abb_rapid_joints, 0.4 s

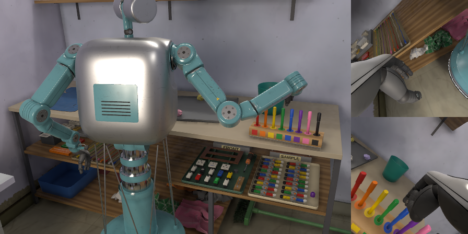R joints -25 33 90 92 87 -84 -45, 185 -677 935, 34 2 -94, 92 -21 33, 0, tips 21 44 80, 18 45 123, 6 44 75. L joints -45 24 -1 105 10 -27 15, 111 323 564, -26 0 -97, -97 0 26, 46, tips 15 -16 124, 21 -77 125, 4 -77 125. Torso joints 269. Base. Camera -1258 -467 1456, 91 19 -38, 19 -98 -4
T_ROB_R: MoveAbsJ [-25.1,33.0,89.8,91.8,86.8,-84.4,-44.8], vmax, fine, tool0;
T_ROB_R: g_MoveTo 0.0;
T_ROB_R: Set_thumb [21.4,43.9,80.3];
T_ROB_R: Set_index [17.8,44.7,123.1];
T_ROB_R: Set_middle [6.2,43.6,74.6];
T_ROB_L: MoveAbsJ [-45.2,23.9,-1.3,104.7,9.5,-27.5,14.9], vmax, fine, tool0;
T_ROB_L: g_MoveTo 46.4;
T_ROB_L: Set_thumb [15.1,-16.0,124.3];
T_ROB_L: Set_index [21.1,-77.4,125.4];
T_ROB_L: Set_middle [4.3,-77.4,125.0];
Set_torso [269.2];
Set_base [0.0,0.0,0.0];

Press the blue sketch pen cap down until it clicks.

T_ROB_R: MoveAbsJ [-25.3,36.0,90.2,84.1,87.2,-84.5,-49.6], vmax, fine, tool0;
T_ROB_R: Set_thumb [21.4,44.0,80.0];
T_ROB_R: Set_index [16.7,47.8,124.2];
T_ROB_R: Set_middle [6.2,43.6,74.5];
T_ROB_L: MoveAbsJ [-45.1,23.9,-1.4,104.5,9.6,-27.4,14.9], vmax, fine, tool0;
T_ROB_L: Set_thumb [15.3,-16.2,124.4];
T_ROB_L: Set_index [21.0,-77.6,125.4];
T_ROB_L: Set_middle [4.3,-77.3,125.1];
